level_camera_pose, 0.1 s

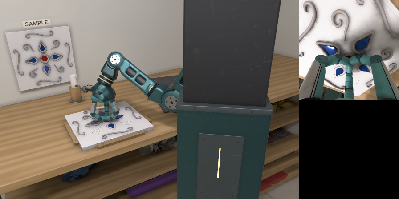R -196 518 971, 0 100 0, 84 0 54, 0, tips 0 -8 137, 8 4 138, -7 4 138. Base. Camera 538, -2 41 91, 100 4 0
R451630493500600500584500554000t500500500i500500500m500500500 B500500500

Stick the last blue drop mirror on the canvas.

R448628498t500504498i493496496m507496496
